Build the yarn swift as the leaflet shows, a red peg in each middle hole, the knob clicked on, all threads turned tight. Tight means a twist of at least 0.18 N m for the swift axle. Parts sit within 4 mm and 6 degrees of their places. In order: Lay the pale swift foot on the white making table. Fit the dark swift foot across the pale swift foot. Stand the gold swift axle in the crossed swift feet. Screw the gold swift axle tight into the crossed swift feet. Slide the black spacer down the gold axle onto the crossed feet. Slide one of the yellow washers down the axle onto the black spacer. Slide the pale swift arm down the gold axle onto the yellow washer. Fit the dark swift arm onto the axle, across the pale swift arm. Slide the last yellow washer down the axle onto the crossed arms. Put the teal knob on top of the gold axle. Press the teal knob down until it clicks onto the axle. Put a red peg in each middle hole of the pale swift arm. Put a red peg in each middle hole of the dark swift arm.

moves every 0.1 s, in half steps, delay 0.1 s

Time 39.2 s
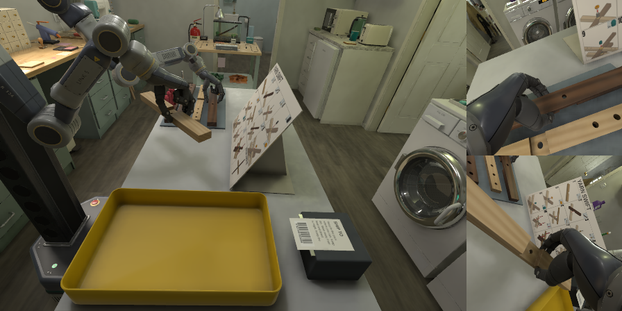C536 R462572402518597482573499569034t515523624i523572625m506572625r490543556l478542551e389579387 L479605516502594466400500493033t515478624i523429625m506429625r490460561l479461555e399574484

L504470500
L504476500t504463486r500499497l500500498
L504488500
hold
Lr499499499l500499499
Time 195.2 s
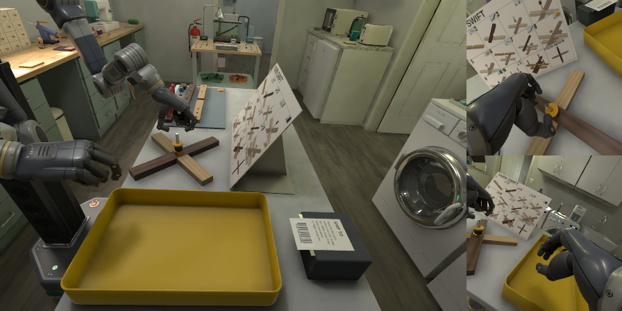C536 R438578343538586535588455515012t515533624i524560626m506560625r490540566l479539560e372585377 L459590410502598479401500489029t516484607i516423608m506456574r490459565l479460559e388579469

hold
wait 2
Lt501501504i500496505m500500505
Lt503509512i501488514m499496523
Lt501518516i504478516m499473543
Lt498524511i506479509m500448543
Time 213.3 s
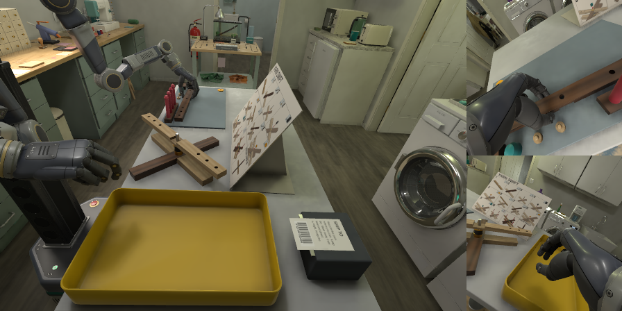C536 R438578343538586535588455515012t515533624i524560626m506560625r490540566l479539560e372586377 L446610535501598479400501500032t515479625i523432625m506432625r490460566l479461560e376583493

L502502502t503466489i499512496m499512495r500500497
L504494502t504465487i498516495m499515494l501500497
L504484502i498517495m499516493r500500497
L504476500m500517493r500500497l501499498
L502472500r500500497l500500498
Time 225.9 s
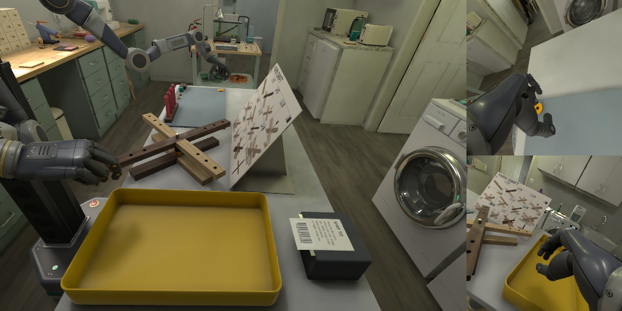C536 R438578343538586535588455515012t515533624i524560626m506560625r490540566l479539560e372586377 L485598562503599490410498456027t516483606i516424607m506457575r490460566l479461560e404562511

L513536559504486500500
L512534531504492500500
L509524511
hold
hold
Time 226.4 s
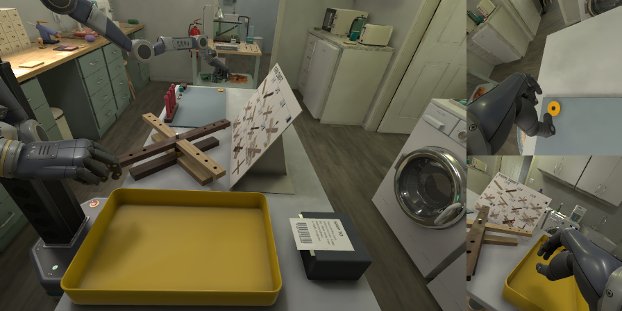C536 R438578343538586535588455515012t515533624i524560626m506560625r490540566l479539560e372586377 L486605572504600493415500448027t516483606i516424607m506456575r490460566l479461560e406559515

hold
hold
hold
L506506501
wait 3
L506518501
L506532499500498498500
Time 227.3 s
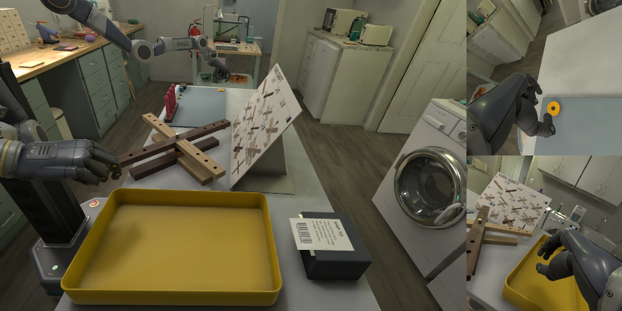C536 R438578343538586535588455515012t515533624i524560626m506560625r490540566l479539560e372586377 L486606572504600493415500448027t516483606i516424607m506456575r490460566l479461560e405559514

L506542499
L508544501
L508538503
L508530503t500496500i500504500
L508520503t500495500i500505500
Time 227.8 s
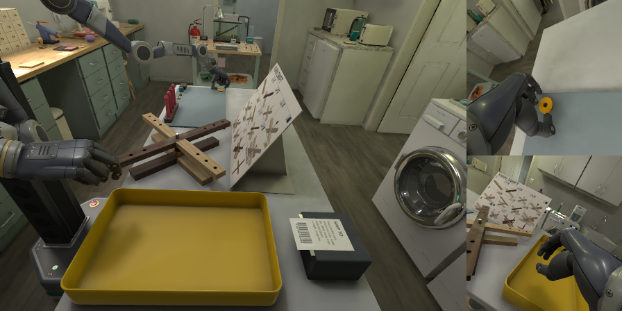C536 R438578343538586535588455515012t515533624i524560626m506560625r490540566l479539560e372586377 L486615571505600493415501447026t516482606i516425607m506456575r490460566l479461560e405560514

L508514503
L508508503i501505500
Lt501498500i501505500
Li501505500
Lt500503500i500505500
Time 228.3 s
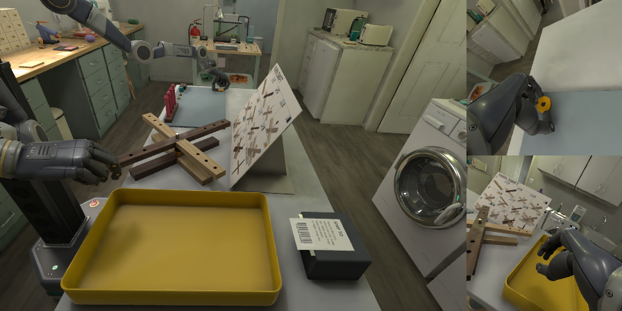C536 R438578343538586535588455515012t515533624i524560626m506560625r490540566l479539560e372586377 L486616571505600493415501447018t517478606i518433607m506457575r490460566l479461560e405560514

Li500502500
Lt500497499i500501499m500500499r500500499l500500499
Lt500494499i500502498m500500497r500500497l501500497
Li500502499
Li501504499m500500497r500500497l501499497
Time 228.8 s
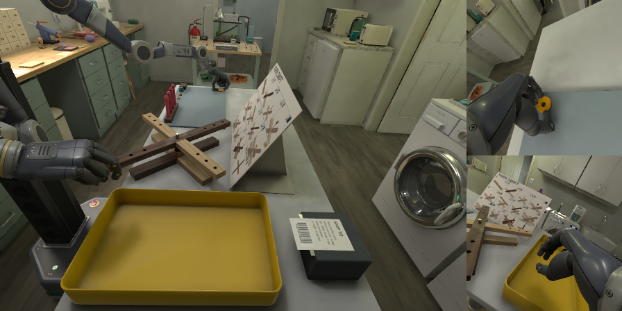C536 R438578343538586535588455515012t515533624i524560626m506560625r490540566l479539560e372586377 L486616571505600493415501447016t517476606i517433607m506457572r490460564l479461557e405560514

L508506503m500500497r500500497l501500497
L508500503m500500497r500500497l500500498
L506494503m500500497r500500497l500500498
L506490503t500498499i501506498m500500497l500499498
L506488503
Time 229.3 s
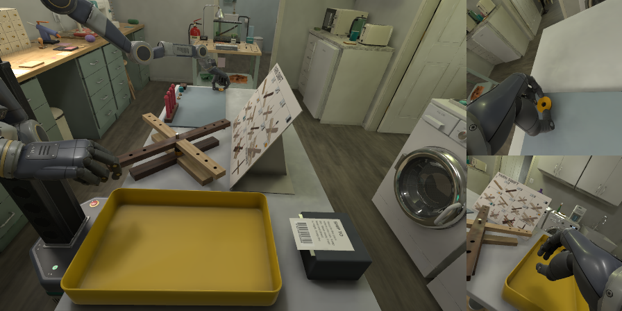C536 R438578343538586535588455515012t515533624i524560626m506560625r490540566l479539560e372586377 L486614571505600493415501447015t517476606i518433608m506456567r490460560l479460554e405560514

L506486503i500505498m500499497r500499498l500499499
L506484503
L506480503
L506478503r500498499l500499499
L506486501
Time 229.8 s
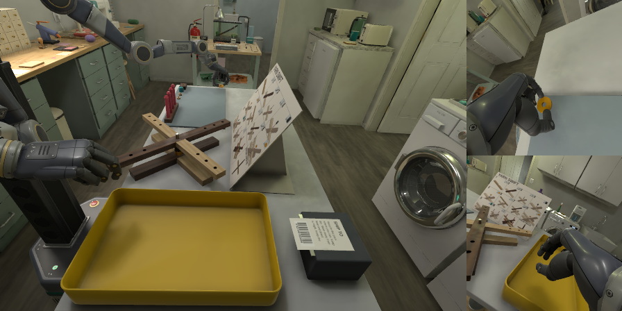C536 R438578343538586535588455515012t515533624i524560626m506560625r490540566l479539560e372586377 L486608571505600493415501447016t518476607i517434608m506455564r490459558l478459552e405560514

L506498501498500502500
hold
hold
hold
hold
L503502488
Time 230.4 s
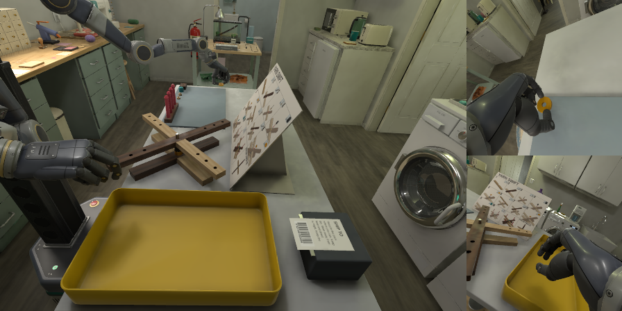C536 R438578343538586535588455515012t515533624i524560626m506560625r490540566l479539560e372586377 L486607571504600492415500447016t518476607i517434608m506455564r490458557l478458552e405560514

L500500468500502500500
L495498442500506500500
L493494422500506500500t498498498
L489490407500508500500
L488490399500508500500
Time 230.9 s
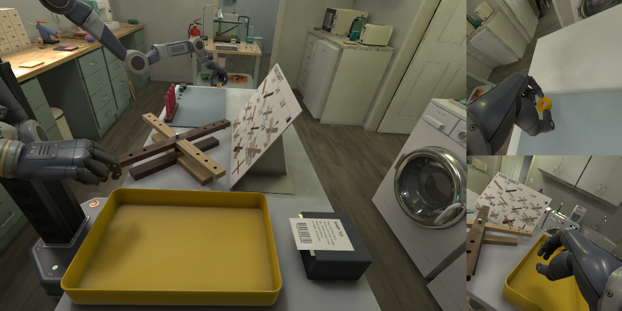C536 R438578343538586535588455515012t515533624i524560626m506560625r490540566l479539560e372586377 L483604554505600493413501451016t517476606i517433608m506455564r490458557l478458552e399570503

L488490397498508500500
L488490397498508500500
L488490397498508500500
L488490397498508500500
L488490397498508502500
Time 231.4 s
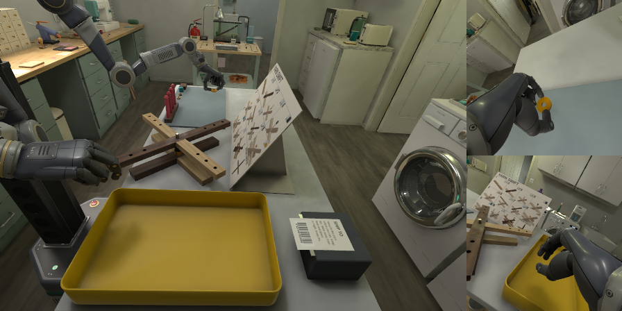C536 R438578343538586535588455515012t515533624i524560626m506560625r490540566l479539560e372586377 L478600526505600492409501458016t516476606i517433608m506455564r490458557l478458552e389579492

L488490397498508502500
L488490397498510500500
L488490397500510500500
L488490399500508500500
L488490397498508500500
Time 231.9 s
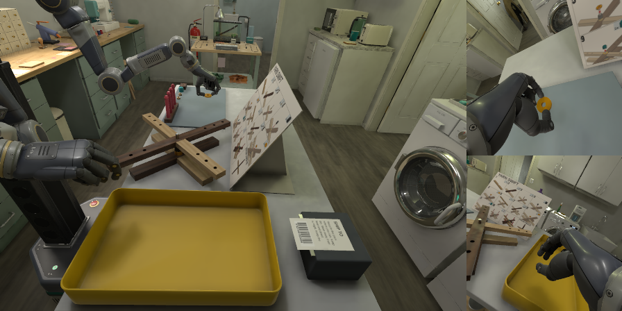C536 R438578343538586535588455515012t515533624i524560626m506560625r490540566l479539560e372586377 L474596497504600492406501465016t516476606i517433608m506455564r490458557l478458552e382582485

L488490397498508500500
L488490397498508500500
L488490397498508502500
L488490397500508502500
L488488397500508500500
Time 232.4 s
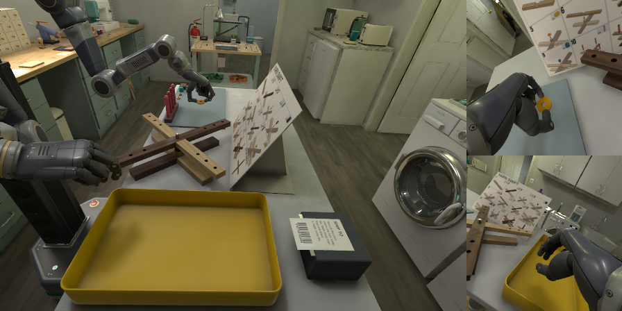C536 R438578343538586535588455515012t515533624i524560626m506560625r490540566l479539560e372586377 L469593469503600491404501472016t516476606i517433608m506455564r490458557l478458552e380583480

L488490397498510500500
L488490397498510500500
L488490397500508500500
L488488397500508500500
L486490397498508500500
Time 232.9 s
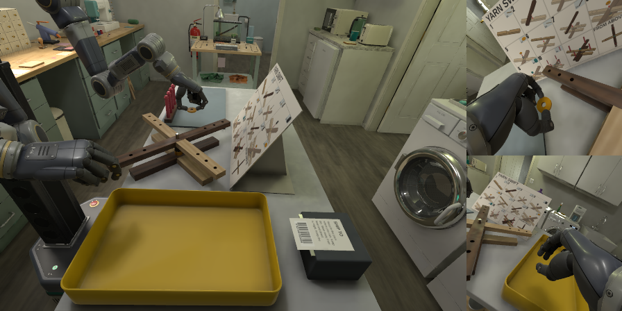C536 R438578343538586535588455515012t515533624i524560626m506560625r490540566l479539560e372586377 L464589440503599490402501480016t516476606i517433608m506455564r490458557l478458552e384581475

L486492397498508500500
L488494397500510500500
L488502403500508500500
L490510417500506500500
L493520444498504500500
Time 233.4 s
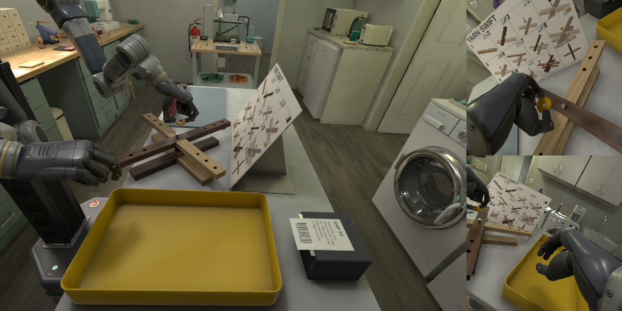C536 R438578343538586535588455515012t515533624i524560626m506560625r490540566l479539560e372586377 L460588413502599490401501487016t516476606i517433608m506455564r490458557l478458552e390577466

L499526472498504500500
L501520492
L502510500
hold
hold
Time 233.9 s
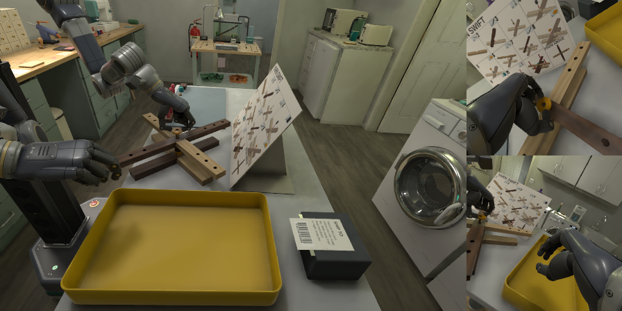C536 R438578343538586535588455515012t515533624i524560626m506560625r490540566l479539560e372586377 L459591410502599489401501489016t516476606i517433608m506455564r490458557l478458552e389577466

L504506500498500500500
L504510500494500501500
L502514502492500501500
L502516502
L504516502498500498500
L504516500
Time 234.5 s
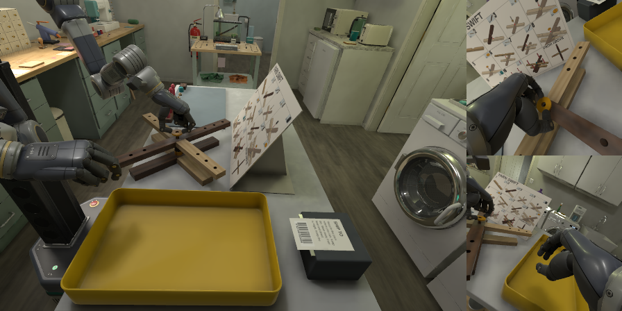C536 R438578343538586535588455515012t515533624i524560626m506560625r490540566l479539560e372586377 L459593409502599485401500489016t516476606i517433608m506455564r490458557l478458552e388579467

hold
hold
L504504502
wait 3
L504514502
L502522502
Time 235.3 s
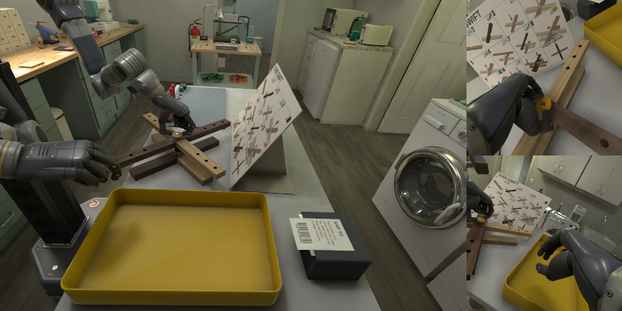C536 R438578343538586535588455515012t515533624i524560626m506560625r490540566l479539560e372586377 L459595409503599485401501489016t516476606i517434608m506455564r490458557l478458552e387579467

L502518502
hold
hold
L504502500t500498499i501504498
Lt500499500i500501500
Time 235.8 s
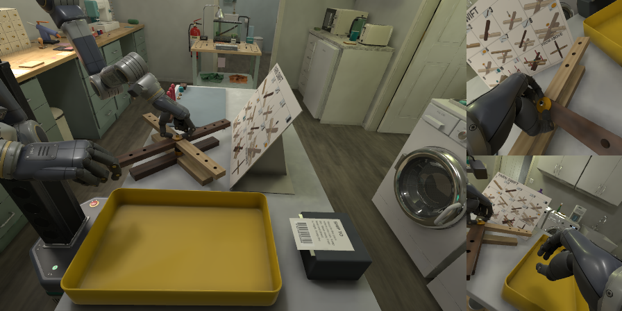C536 R438578343538586535588455515012t515533624i524560626m506560625r490540566l479539560e372586377 L459597410503599485401501488016t516476606i517433608m506455564r490458557l478458552e386579468

Lt500501500i500499500
Lt500503500i500498500
Lt499504500i499496500
L504500502t499508501i499490500m500501504r500502502l500501501
L502488502t500505500m500500506r500501504l501503503
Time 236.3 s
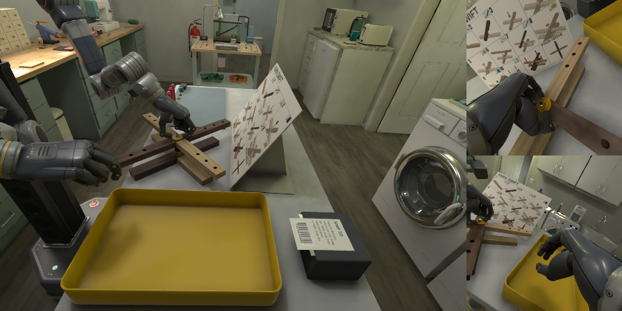C536 R438578343538586535588455515012t515533624i524560626m506560625r490540566l479539560e372586377 L459597409503599485401501488021t516479607i517430608m506455565r490458557l478458552e386579468

L502474502m500501507l501502504
L502466500m500500505r500500502
L504468500m500500503r500500502l500500502
L504482502m500500502r500500502l500500502
hold
